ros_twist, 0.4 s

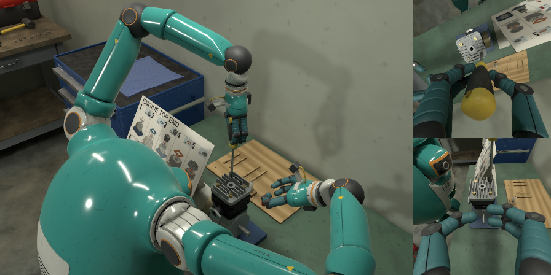R 320 -217 288, -7 83 -56, 100 7 -1, 16, tips 0 -17 129, 12 16 130, -12 16 131. L 341 -50 375, 2 0 -100, 40 92 1, 21, tips 0 19 146, 12 -19 146, -12 -19 146. Base. Camera -285 -659 1017, 52 61 -60, 76 -65 0

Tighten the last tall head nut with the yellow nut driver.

right_twist: {linear: {x: 0.000, y: 0.000, z: 0.000}, angular: {x: 0.00, y: 0.00, z: 0.00}}
right_gripper: {position: 0.016}
right_thumb: {thumb_x: 0.000, thumb_y: 0.000, thumb_z: 0.000}
right_index: {index_x: 0.000, index_y: 0.000, index_z: 0.000}
right_middle: {middle_x: 0.000, middle_y: 0.000, middle_z: 0.000}
left_twist: {linear: {x: 0.001, y: -0.002, z: 0.001}, angular: {x: 0.01, y: 0.00, z: -0.90}}
left_gripper: {position: 0.003}
left_thumb: {thumb_x: 0.000, thumb_y: -0.038, thumb_z: -0.017}
left_index: {index_x: 0.000, index_y: 0.025, index_z: -0.009}
left_middle: {middle_x: 0.000, middle_y: 0.023, middle_z: -0.009}
cmd_vel: {linear: {x: 0.000, y: 0.000}, angular: {z: 0.000}}
